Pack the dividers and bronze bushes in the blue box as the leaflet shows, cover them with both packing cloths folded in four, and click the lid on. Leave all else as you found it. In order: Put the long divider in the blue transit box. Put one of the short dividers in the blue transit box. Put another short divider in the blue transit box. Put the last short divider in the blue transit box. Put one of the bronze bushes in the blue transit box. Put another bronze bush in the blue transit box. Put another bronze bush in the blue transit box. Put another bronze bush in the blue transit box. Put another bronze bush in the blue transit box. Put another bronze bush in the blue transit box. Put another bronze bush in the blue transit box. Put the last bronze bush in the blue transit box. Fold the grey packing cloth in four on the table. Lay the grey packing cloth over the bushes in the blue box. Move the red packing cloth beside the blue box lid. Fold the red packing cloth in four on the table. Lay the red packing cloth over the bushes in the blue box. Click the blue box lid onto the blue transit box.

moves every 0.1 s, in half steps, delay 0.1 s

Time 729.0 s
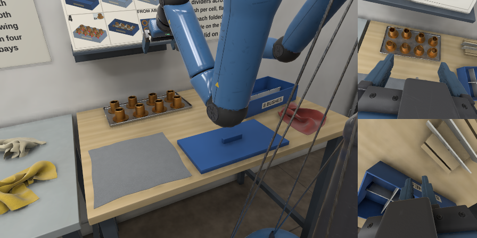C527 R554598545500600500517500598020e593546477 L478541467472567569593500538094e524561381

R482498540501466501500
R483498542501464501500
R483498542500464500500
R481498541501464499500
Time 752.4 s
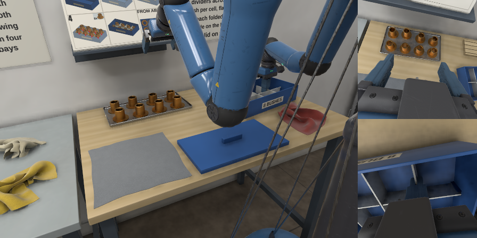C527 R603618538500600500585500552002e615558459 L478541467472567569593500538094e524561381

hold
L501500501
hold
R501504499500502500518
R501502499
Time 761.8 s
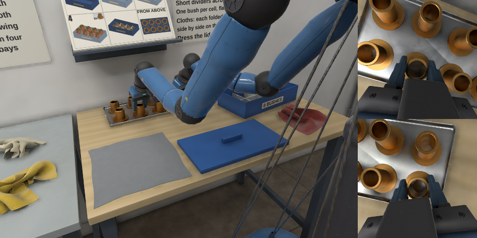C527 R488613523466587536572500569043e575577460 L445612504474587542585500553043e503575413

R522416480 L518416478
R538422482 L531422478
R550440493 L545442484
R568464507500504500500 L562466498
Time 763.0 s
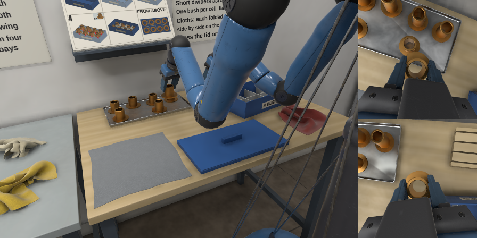C527 R530593528468587538577500564043e595586457 L483593505473587542585500553043e519580412

R593496524 L584496514
R592496523500504500500 L583496512
R592496523501506499500 L583496512
R592496523501508499500 L583496512
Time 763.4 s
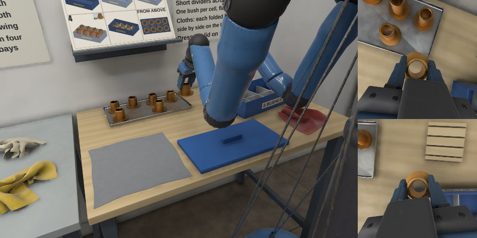C527 R553593534469587539579500561043e606589455 L504593508474587542585500553043e528580414

R591496521500506500500 L583496512500502500500
R591496524500506500500 L584496511
R592496523500506500500 L583494512
R592496523501506499500 L583494512
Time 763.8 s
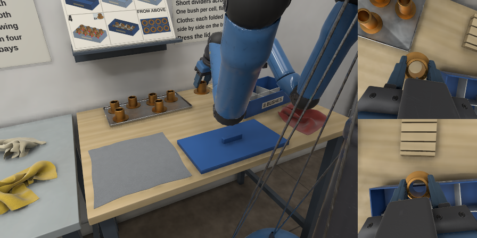C527 R574593540471587540582501557043e612589455 L522593511474587542585500552043e535579416

R591496521501506499500 L583496512
R591496521500506500500 L583496512
R589494522500506500500 L582494511
R577496520 L572496509501502499500
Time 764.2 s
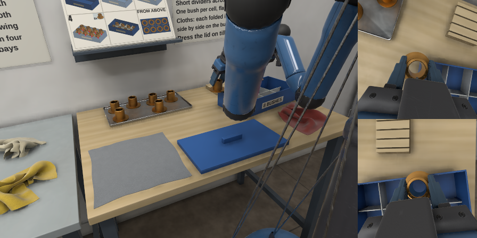C527 R594593545473587542584501554043e617589457 L541593514474587542585500552043e543576419

R564496515501504499500 L558496508
R547496511 L542496505
R532494506500502500500 L530494503
R515496502 L516496500
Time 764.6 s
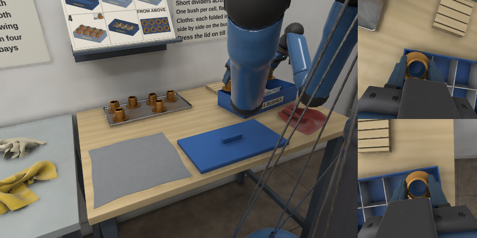C527 R607593549474587543586500552043e620588459 L553593516475587543586500551043e547574421

hold
hold
hold
hold
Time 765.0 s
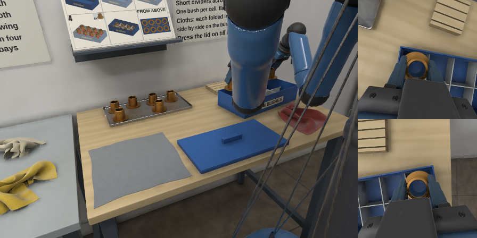C527 R608593549474587543586500551043e620588459 L554593516475587543586499551043e548574421

hold
R502494496
R500494494
hold
hold
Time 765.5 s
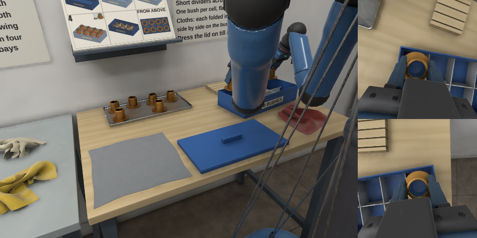C527 R608593549474587543586500551043e620588459 L554593516475587543586499551043e548574421

hold
R500506497 L500506497
R500516497 L500518497
R500528497 L500530497
R501536499 L501536499
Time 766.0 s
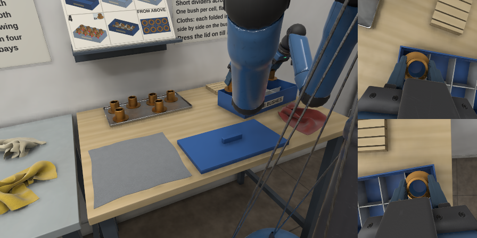C527 R608596549474587542586500551043e620589456 L554596516475587543586500551043e547575420

R500540497 L501540499
R500542497 L500540497
R500540497 L500540497
R500538497 L500540497
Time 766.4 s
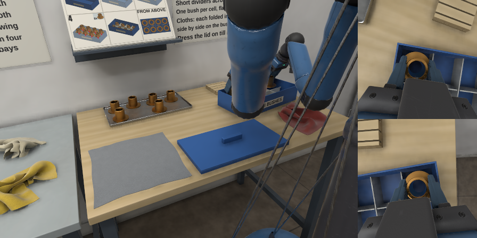C527 R608606549474587542586500551043e619590451 L554606516475587543586500551043e547577417

R500530497 L500530497
R500522497 L500522497
R500516497 L501516499
R500510497 L500510497
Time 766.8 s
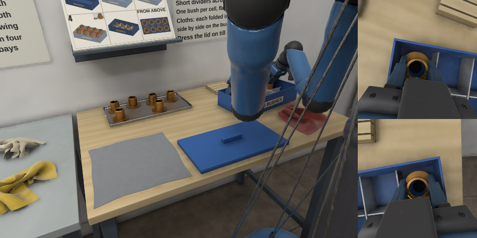C527 R608613549474587543586500551043e619591449 L554612516475587543586499551043e546578416

R501502499 L500504497
hold
R500498497
hold
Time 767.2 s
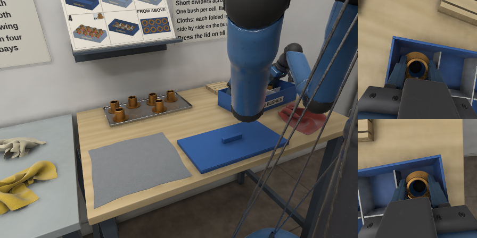C527 R608614549474587543586500551043e619591448 L554614516475587543586500551043e546578416

R499500499500500500514 L500498500500500500514
R499500499500500500506 L500498500500500500506
hold
hold
hold
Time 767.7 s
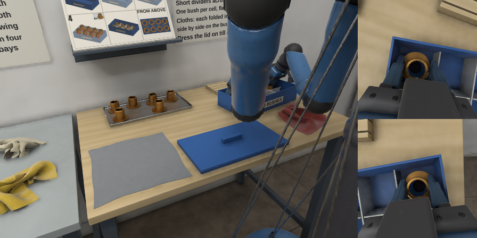C527 R608614548474587543586500551049e619591448 L554614516475587543586500551050e546578416

hold
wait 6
R501500501
hold
hold
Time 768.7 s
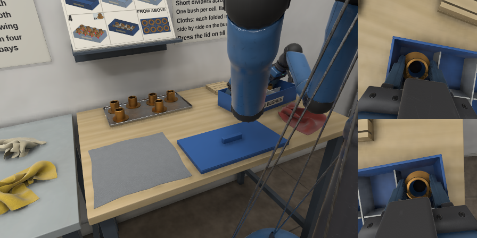C527 R608615549474587543586500551049e619591448 L554614516475587543586500551049e546578416

hold
R500478500 L501480499
R500456500 L501456499
R499434499 L499434499
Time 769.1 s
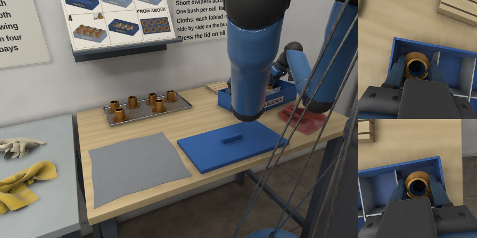C527 R609610549474587543586500551049e619591450 L554610516475587543586499551049e546577416

R494422500 L493422498
R478434496 L475434493
R457456490500496500500 L453456486499498501500
R437478483500494500500 L430480479
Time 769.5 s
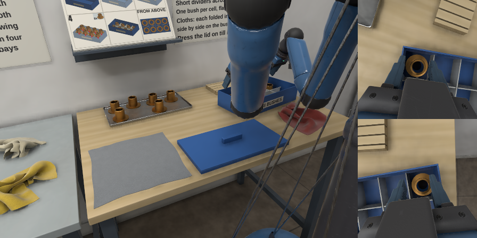C527 R604596548474587543585500552049e618589456 L549596515474587543586500552049e545576418

R425494481500494500503 L418494474500496500503
R419500481500494500500 L410502470
R419500481500494500504 L410502470500496500500
R420500480499494501500 L414502472
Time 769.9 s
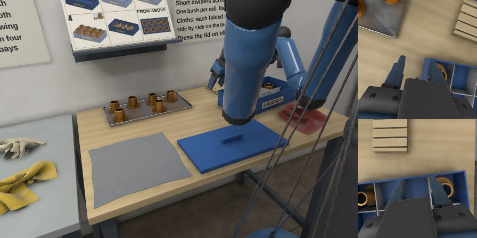C527 R586595543473587542583499556049e614590454 L529595508474587542584499554052e537581413

R420500480499494501505 L414500472
R419500481500494500500 L412500473501496501500
R419500481501494501506 L411502472500496500503
R419500481501492501500 L411500472499496501500
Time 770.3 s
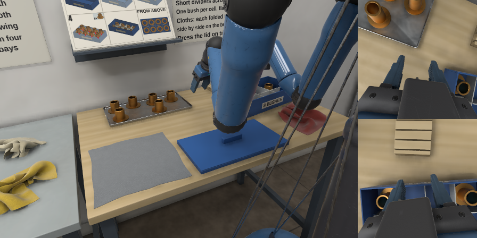C527 R570596540471587540581500559055e611589454 L512596503473587542583499555055e531583409

R420502480500492500500 L413500471
R420502480499494501500 L414500472500498500500
R422500481499494501500 L411502472500496500500
R420500482500494500500 L411502472
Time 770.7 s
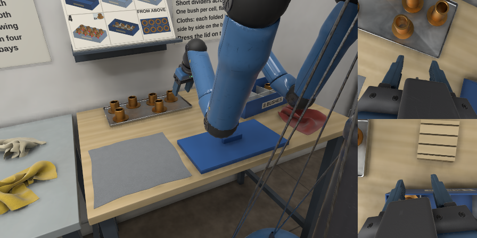C527 R550596535468587538577500564055e604588455 L490596496472587541582500557055e523584405

R419500481500494500503 L413500471500496500503
R420500480501494501500 L413500471
R420500480501492501504 L413500471501498501504
R420500480500492500500 L414500472501496501500
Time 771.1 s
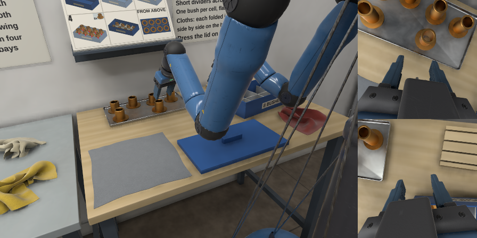C527 R532596531467587537574499567059e597586457 L470596490471587541581499559059e516584402

R420500480499494501500 L414500472
R420500480499494501500 L411500472499498501500
R419500481500494500500 L411502472499496501500
R419504484500494500500 L414506475
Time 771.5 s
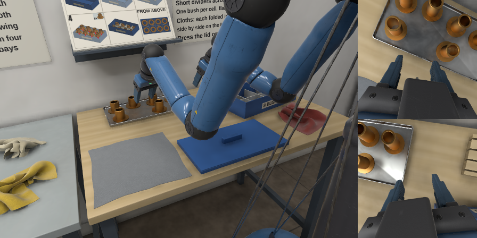C527 R514597526465587535571500571059e588583459 L450597484470587540579500561059e509583402

R421512487500494500503 L416510481500498500503
R434524497501494501500 L428522491
R446536508 L446536505500498500500
R459544520 L462546520
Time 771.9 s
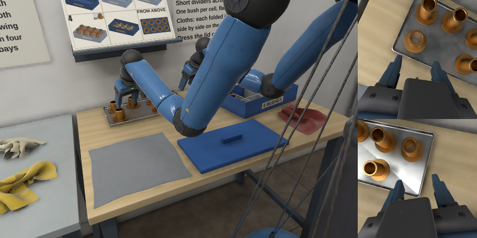C527 R498602526464587534568500573062e580579461 L434602482470587539579500562062e502580403

R466548531 L473548530
R464540537 L478540533
R461530540 L480530531
R461522540 L480520529
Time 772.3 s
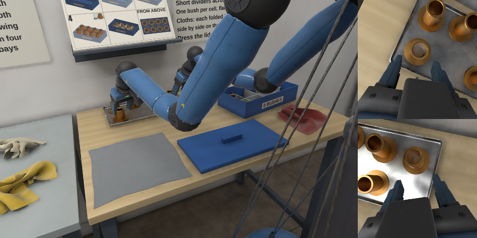C527 R489611533464587534568500573062e574573466 L428611488470587539579500562062e498576407

R462516539 L480514526
R467510532 L485512522
R473508527 L488508516
R482506522 L492506512
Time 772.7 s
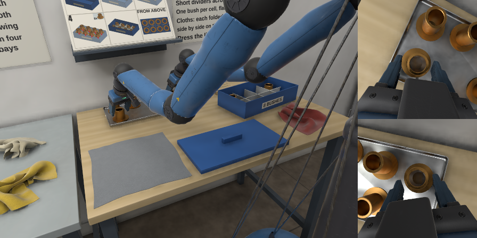C527 R481614540464587534568500573062e567565472 L424614493470587539579500562062e495573411

R489502515 L494502508
R495500507 L498502504
R499500501
L500498500
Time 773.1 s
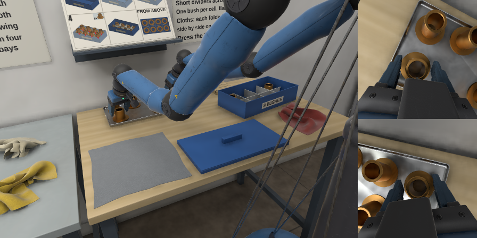C527 R480615542463587534568500573062e565562474 L424615495469587539579500562062e494572412

hold
R501498499500500500460 L500498500500500500460
R501500499500500500460 L500500500500500500460
R500500500500500500460 L500500500500500500460
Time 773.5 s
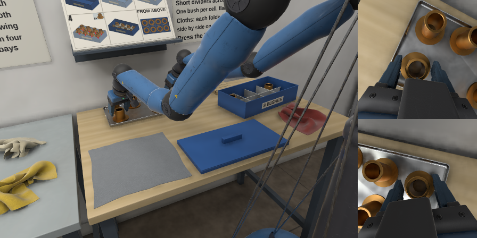C527 R480615542463587534568500573062e565562474 L424615495469587539579500562062e494572412

hold
R500498500500500500460 L501498499501500501460
R501500499500500500460 L501498499501500501460
R501498499500500500490 L500498500500500500490
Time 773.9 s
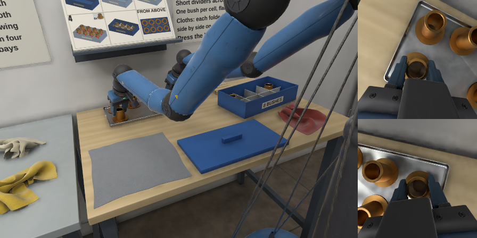C527 R480615542463587534568500573044e565562474 L424615495469586539579500562042e494572412

R500500500500500500490 L500498500500500500490
R500498500500500500490 L500498500500500500490
hold
hold
hold
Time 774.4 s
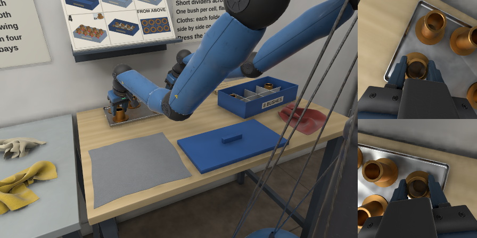C527 R480615542463587534568500573044e565562474 L424615495469587539579500562042e494572412

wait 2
R504486496 L503484495
R512474489 L511472485
R533472468 L529472463
R557478447 L550480439
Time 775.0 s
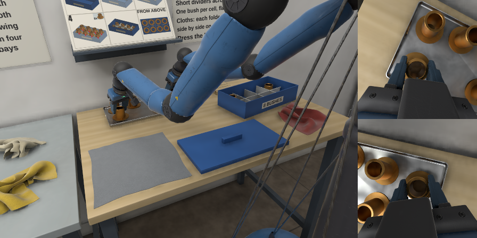C527 R483612540464587534568500573044e568567471 L426612491470587539579500562042e497575409

R565476440 L557476431
R560466444 L552468435
R552454454 L543454446
R545444463 L537444457
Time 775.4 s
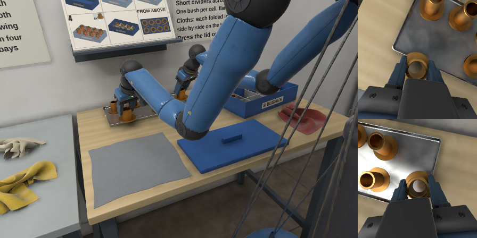C527 R496605527463587534568500573044e579578462 L438605477469587539579500562042e505583399

R540444470 L540444467
R543450476 L550452477
R549464480 L563462490500498500500
R555476486 L577474499500496500500
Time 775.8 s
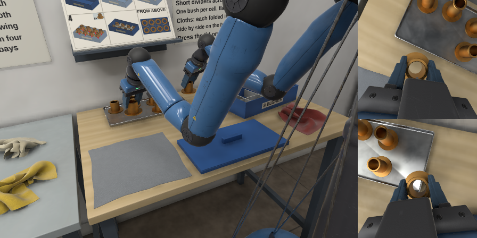C527 R506595521463587534568500573044e584581459 L448595472469587539578500562042e510585396

R560486492 L585486508501494501500
R560492495 L589494512500494500500
R557496495 L588496515500496500500
R555496496 L587496517500496500500
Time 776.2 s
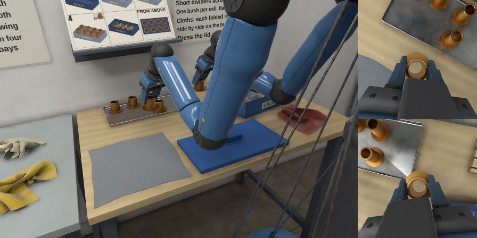C527 R518593520463587534568500573044e592585456 L467593474467587538576500566042e518587394

R557496495 L587496514500496500500
R557496495 L589496512501496499500
R557496495500498500500 L587496514501496499500
R557496495 L588496515500496500500
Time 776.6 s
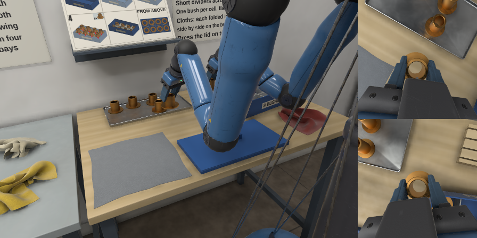C527 R531593519463587534568500574044e599588453 L487593478466587537573500568042e525588394

R557496495 L588496515500496500500
R557496495 L587496514500496500500
R557496495 L587496514500496500500
R556496493 L587496514501496499500
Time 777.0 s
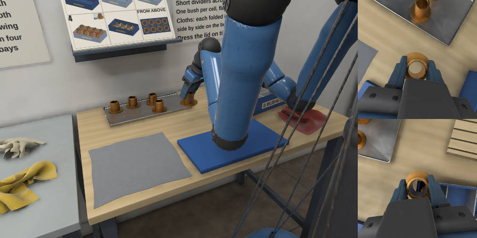C527 R544593518463587533567500574044e606590449 L506593481464587535571501571042e531588395

R557496495 L587496514501496499500
R554496495 L584496514500496500500
R549498494 L574496512500496500500
R540496497 L562496509
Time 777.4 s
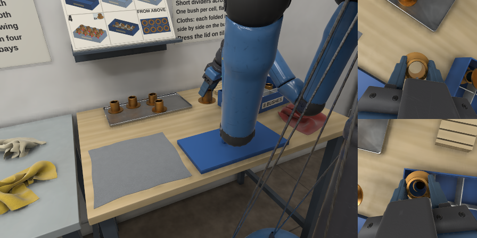C527 R555593517463587533567500574044e611591444 L524593484463586534568500573042e536587399

R529496496 L545496506500498500500
R520496496 L532496503499498499500
R510496496 L517496501
hold
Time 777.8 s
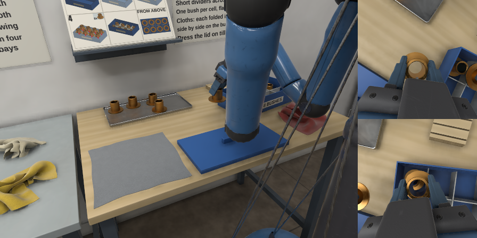C527 R560593517463587534567500574044e613591443 L532592486463587533567500574042e539586401

hold
hold
hold
R501498499
hold
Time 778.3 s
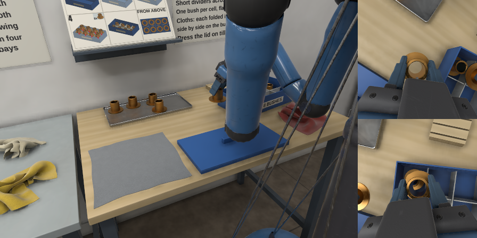C527 R560593517463587534567500574044e613591443 L532593486463587533567500574042e539586401

L500498497
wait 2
L501496499
B500500499
B500500490
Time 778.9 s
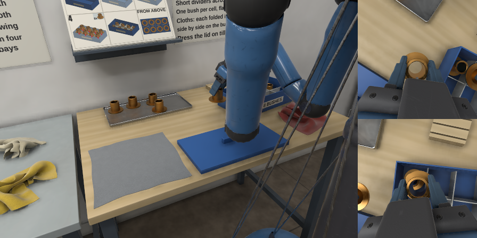C527 R560593517463587534567500574044e613591443 L532593486463587533567500574042e539586401

B499499474
B498498458
B498498447
L504496499501500501500 B498498441
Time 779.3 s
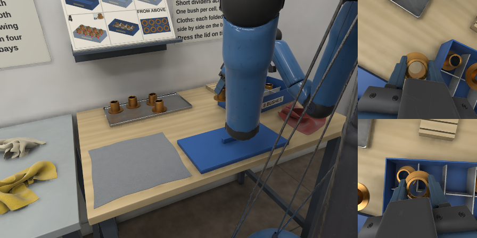C527 R573593519467587537574500567044e620591439 L542593490467587537574500567042e542586406

B498498440
L500496497 B498498446
B499499459
B499500475
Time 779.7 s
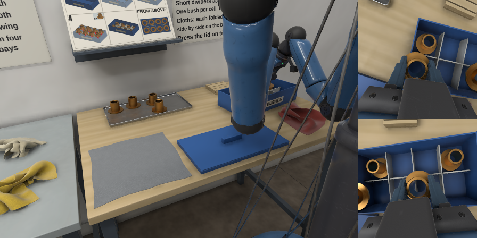C527 R598593519473587542585500553044e630591433 L563593496473587542585500553042e547586413

hold
hold
hold
hold
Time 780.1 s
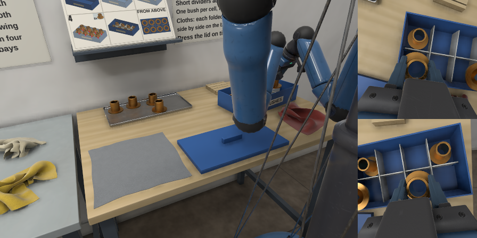C527 R602593518475587543586500551044e631591432 L566593497474587543586500551042e548586414

R501496499
hold
hold
hold
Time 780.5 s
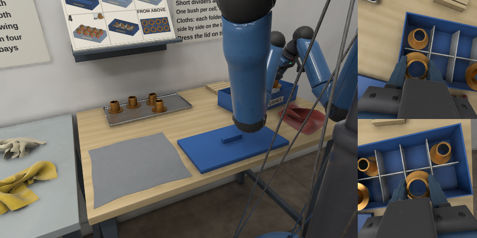C527 R602593518475587543586500551044e631591432 L566593497474587543586500551042e548586414

R499506499 L499506499
R499518499 L497518500
R500530497 L499532499
R500538497 L500540497
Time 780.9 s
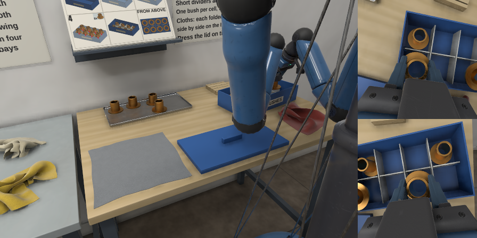C527 R602596519475587543586500551044e631592429 L565596497474587543586500551042e547587412

R500542497 L500542497
R500542497 L500542497
R500542497 L500542497
R500540497 L500540497
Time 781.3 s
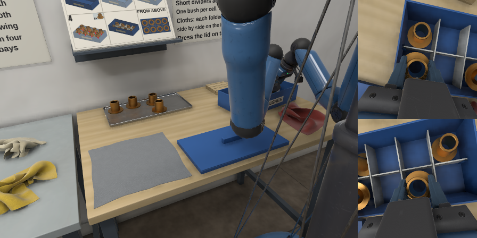C527 R602606518475587543586500551044e633592423 L565606497474587543586500551042e544588408

R500530497 L500530497
R500520497 L501518499
R500512497 L501512499
R501510499 L500510497
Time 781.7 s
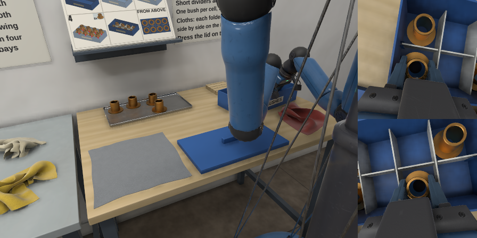C527 R602613518475587543586500551044e633592421 L565613497474587543586500551042e543589406

L499504499
hold
hold
R499500499500500500515 L500500500500500500515
R499500499500500500505 L500500500500500500507
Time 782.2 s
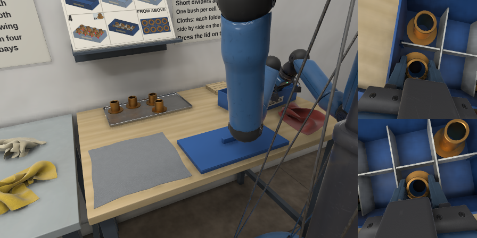C527 R602614518475587543586500551044e633592420 L565614497475587543586500551042e543589406

hold
R500500500
L497500497
hold
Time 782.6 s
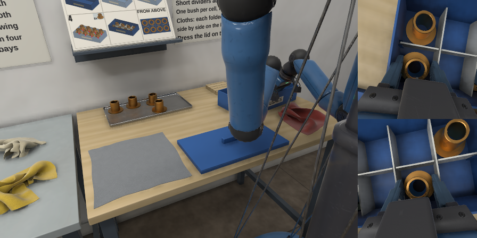C527 R602614518474587543586500551051e633592420 L566614497474587543586500551055e543589406

hold
hold
hold
hold
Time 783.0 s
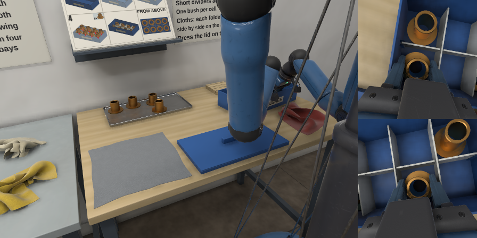C527 R601614518475587543586500551049e633592420 L565614497475587543586500551049e543589406

hold
hold
R500480500 L500480500
R500458500 L500458500
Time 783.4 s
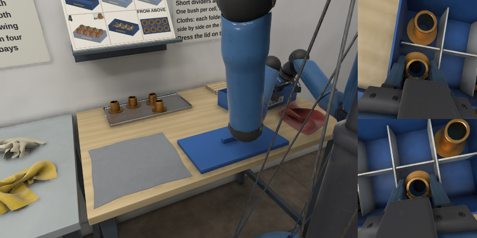C527 R602613518475587543586500551049e633592421 L565613497474587543586500551049e543589406

R500434500 L500436500
R496424498 L497422500
R479434497500496500500 L477432499500498500500
R462454496500494500500 L456454499
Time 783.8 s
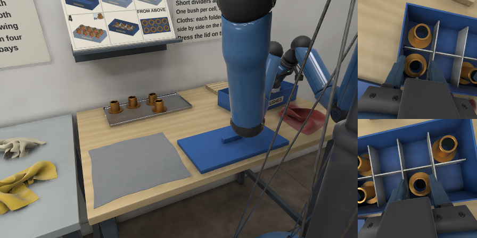C527 R600598518474586543585500552049e631592428 L563598497474587543586500551049e545587411

R441476494500492500500 L433478500500498500500
R427492490500490500503 L416494499500496500503
R420500488500490500500 L409500497
R420500488500490500500 L409500497501496501500
